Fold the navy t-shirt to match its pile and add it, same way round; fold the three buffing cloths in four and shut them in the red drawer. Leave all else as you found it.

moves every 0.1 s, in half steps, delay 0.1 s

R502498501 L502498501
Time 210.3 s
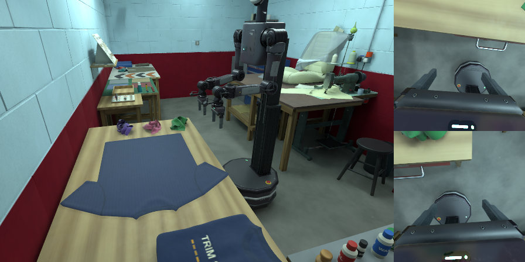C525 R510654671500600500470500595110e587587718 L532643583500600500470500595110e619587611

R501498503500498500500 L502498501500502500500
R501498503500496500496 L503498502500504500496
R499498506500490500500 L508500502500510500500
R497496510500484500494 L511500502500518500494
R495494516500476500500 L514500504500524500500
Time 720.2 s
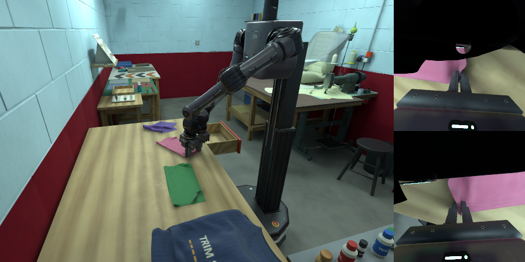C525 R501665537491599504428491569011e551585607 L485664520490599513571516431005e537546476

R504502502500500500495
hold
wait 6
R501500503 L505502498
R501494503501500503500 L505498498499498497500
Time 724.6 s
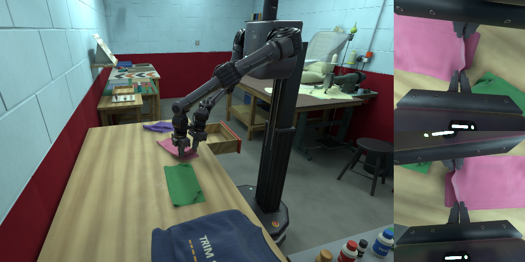C525 R495660527480598495437491577003e549584606 L477660512499599511564509423004e533544484

R504508497 L504506497
hold
hold
hold
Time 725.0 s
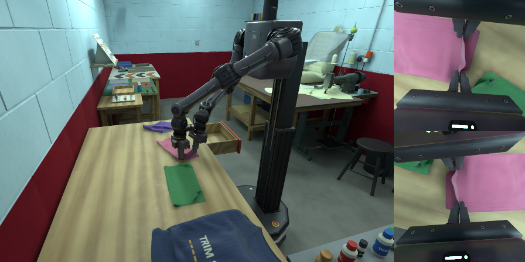C525 R495662526479598492438493578003e549584606 L477662512500600510562507422004e533545487

hold
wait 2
L504496500
hold
hold
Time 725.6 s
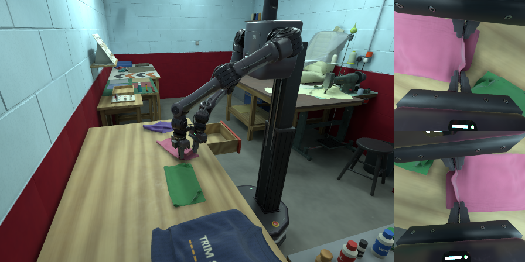C525 R495662526479598492438493578003e549584606 L477662512500600510562507422004e533545487

R502498501500502500533
R502498501500502504500
R500500500500500509500
R499498497500500513500
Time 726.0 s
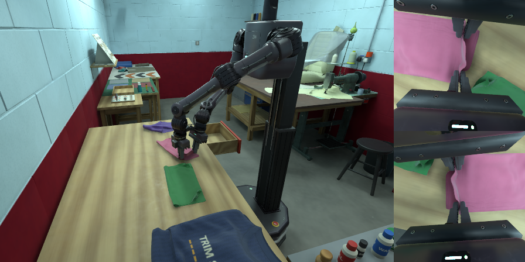C525 R495662526477597493438491578013e549584606 L477662512500600510562507422004e533545487

R500498496503502517500
R500498496504502520500
R499498497502502519500
R501498498502502514500
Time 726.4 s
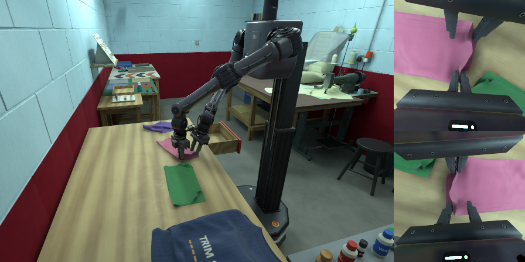C525 R494662525465594495441482579036e545583608 L477662512500600510563507422004e533545487

R501498498502500510500
hold
R500498500499500502500
hold
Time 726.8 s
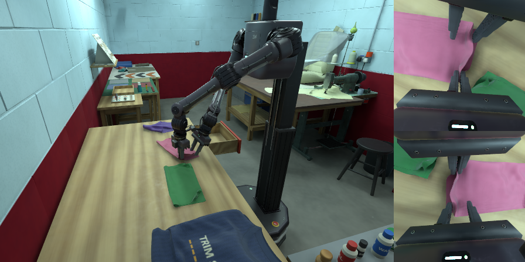C525 R494662524459591496443478579036e543582608 L477662512500600510562507422004e533545487

hold
hold
hold
hold
R504498500
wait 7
R499500502
hold
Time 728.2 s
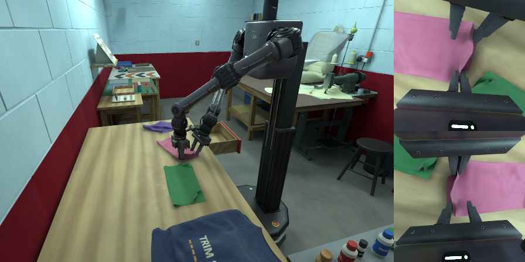C525 R494662524459591496443478579036e543582608 L477662512500600510562507422004e533545487

R502498501
hold
R502500501
hold
hold
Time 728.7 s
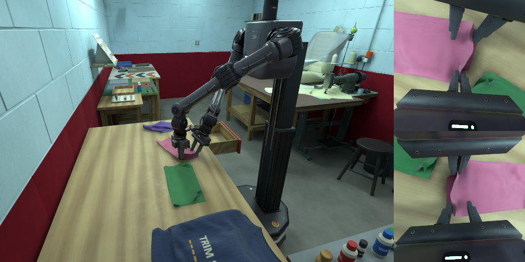C525 R494662524459591496443478579036e543582608 L477662512500600510562507422004e533545487

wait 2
R500500500
R499502502
hold
R501502503
R502502501
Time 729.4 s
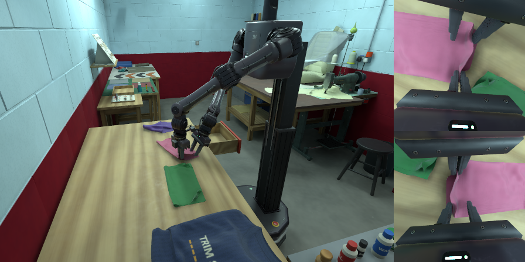C525 R494663524459591496443478579036e543582608 L477662512500600510562507422004e533545487

hold
R500502500
hold
R501500503
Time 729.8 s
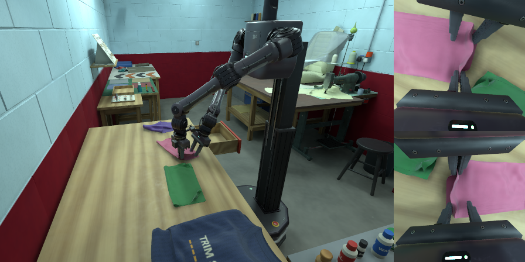C525 R494663524459591496443478579036e543582607 L477662512500600510563507422004e533545487

hold
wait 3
L499498497
L495498496
R501500503502500501500 L492498494
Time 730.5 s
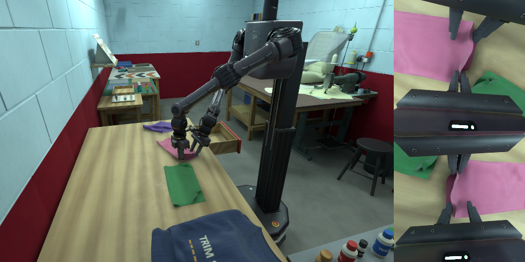C525 R494663524459591495443478579036e543582608 L476662511500600510563507422004e533545487

L487498489
L486498487
L486498489500500500500
L488498488
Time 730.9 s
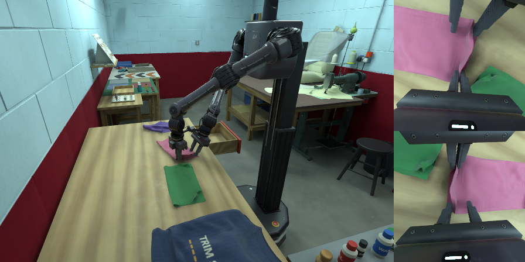C525 R493663524459591496443478579036e543582607 L473662509501600510562507422004e532547491

L493496492
hold
hold
hold
